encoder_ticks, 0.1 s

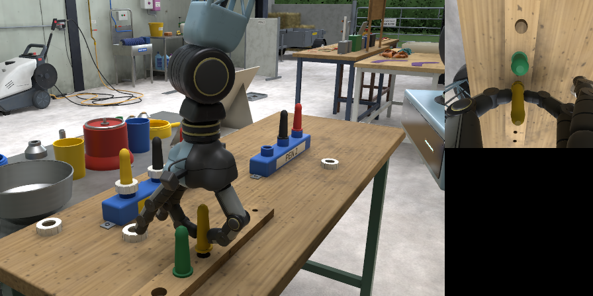R joints -18 35 8 126 -14 19 56, 523 215 52, 0 0 -100, 95 -31 0, 17, tips 0 -23 157, 30 110 168, 0 17 159, -30 110 168. Torso joints 565. Base. Camera 349 837 425, 21 -93 -31, -98 -22 0
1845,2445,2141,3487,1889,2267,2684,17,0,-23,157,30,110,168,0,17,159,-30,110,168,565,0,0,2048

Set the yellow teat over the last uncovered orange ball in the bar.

1875,2408,2156,3500,1896,2292,2660,1,0,-18,155,30,102,173,0,9,156,-30,102,173,565,0,0,2048
